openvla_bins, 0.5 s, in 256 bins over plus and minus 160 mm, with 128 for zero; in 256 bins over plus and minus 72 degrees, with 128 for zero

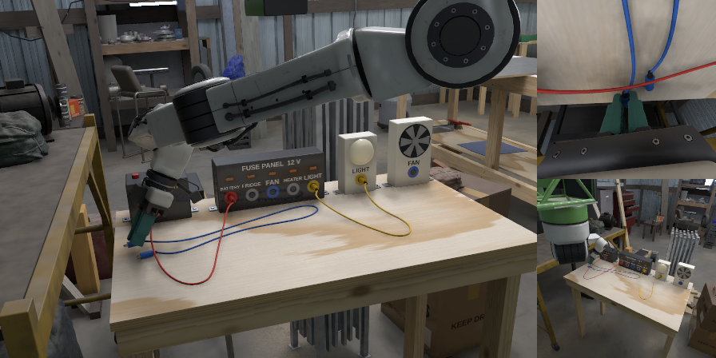R -290 130 1079, -40 92 5, 50 26 -83, 12. Base. Camera 1318, -5 -94 -33

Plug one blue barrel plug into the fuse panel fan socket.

131 64 110 130 171 143 0 128 128 128
